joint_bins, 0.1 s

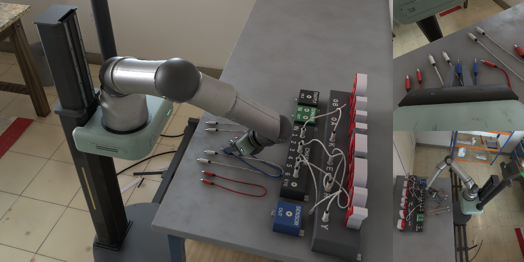R joints 43 61 50 108 -23 73 45, 387 17 856, -65 29 -71, 40 91 0, 16. Torso joints 532. Base. Camera 589 -947 1764, -24 72 -65, 96 28 -4

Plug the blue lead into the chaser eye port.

127 130 126 129 127 125 128 36 128 128 128 128
